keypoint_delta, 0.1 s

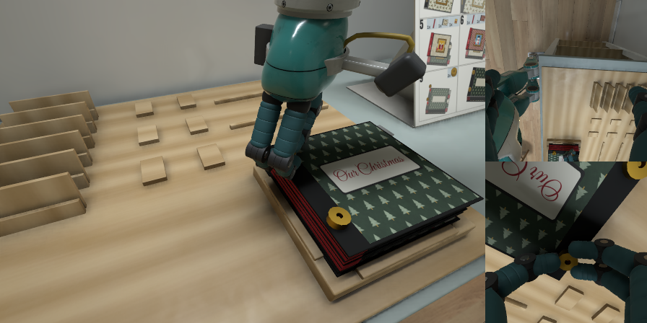R 52 178 201, 0 100 0, -55 0 -84, 7, tips 0 -14 129, 12 10 130, -12 11 130. L -385 -110 -44, 0 100 1, -38 -1 93, 126, tips 0 75 145, 12 -74 147, -12 -74 147. Base. Head -22 42. Camera 244, 0 67 74, 100 0 0

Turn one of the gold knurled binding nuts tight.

R500500499503500487497500513t500507497i500495497m500495498 L500500500 B500500500 E500500
